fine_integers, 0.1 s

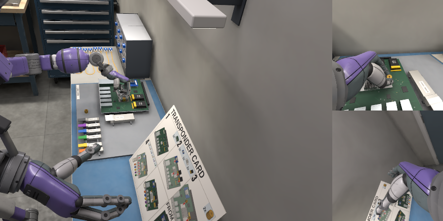R 421 -356 414, 86 43 -27, 35 -89 -30, 96, tips 15 -12 123, 21 106 124, 4 106 125, -13 107 122. L 562 375 53, 5 -61 -79, -100 -9 0, 3, tips 17 -33 124, 16 -59 125, 7 -45 63, -10 -42 56. Base. Camera 397 -669 815, 28 74 -61, 96 -26 11
42134,-35579,41362,-21822,-1523,-15401,9600,1495,-1204,12306,2111,10565,12424,395,10633,12532,-1254,10669,12163,56215,37505,5319,19398,-17670,6540,335,1704,-3324,12443,1581,-5852,12482,672,-4467,6335,-1036,-4230,5621,0,0,0

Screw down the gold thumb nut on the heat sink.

42125,-35590,41372,-21819,-1525,-15405,9600,1492,-1201,12307,2112,10562,12425,393,10631,12533,-1256,10666,12164,56174,37365,5397,18862,-18140,6329,0,1704,-5279,11743,1882,-4299,11880,668,-4509,6319,-1033,-4207,5617,0,0,0
